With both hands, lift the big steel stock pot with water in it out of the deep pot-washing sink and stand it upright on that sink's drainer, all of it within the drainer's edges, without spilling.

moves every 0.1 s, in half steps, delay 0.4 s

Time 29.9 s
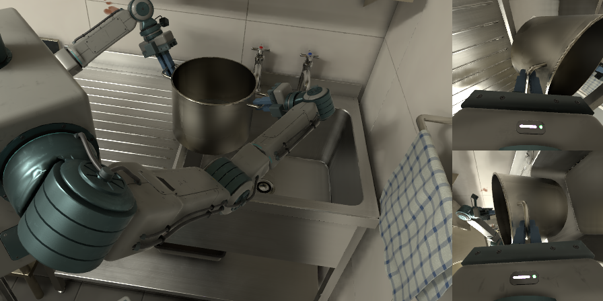C544 R535679486432547557543588479009e510658387 L469683522546584471578446467009e371667486

R422514501506476519500 L420512473500488500500
R445524496504484513500 L446520479
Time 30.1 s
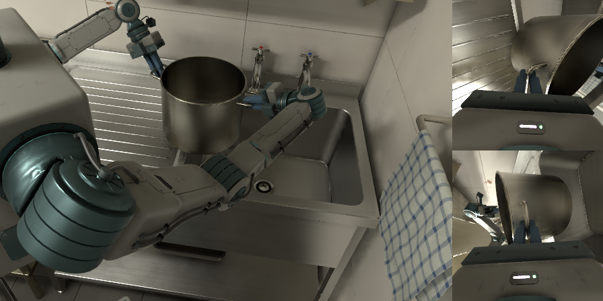C544 R529679487427542554539590482009e509658388 L463683520547584473578446469009e364664487

R469524493 L472520485500496500500
R485518492 L489514488
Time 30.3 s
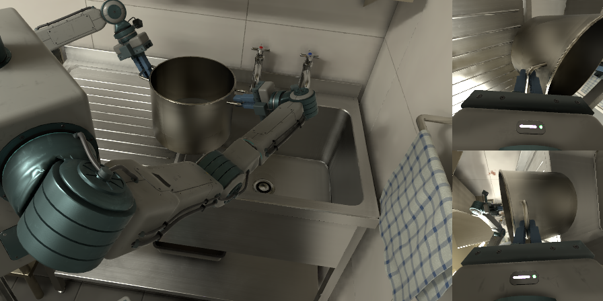C544 R522679489421536549534593486009e508657390 L454684519548584475580446473009e349654488

R492506491501498501500 L496502490
hold
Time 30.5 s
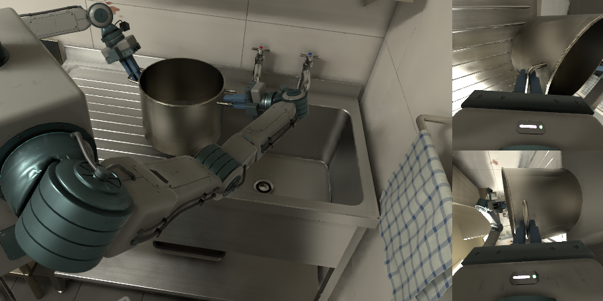C544 R513681490414530542528595490009e508653393 L444686517550584477581446477009e334637489

hold
hold
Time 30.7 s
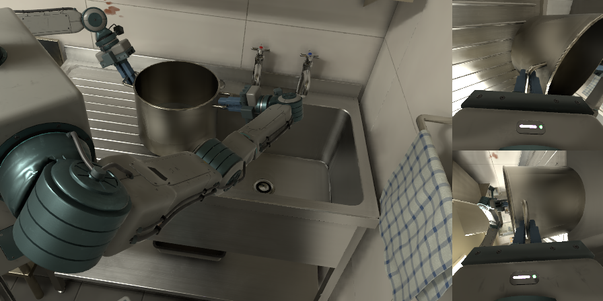C544 R512685490413528540527596491009e508652393 L442690516549584477581446478009e333636488

hold
hold
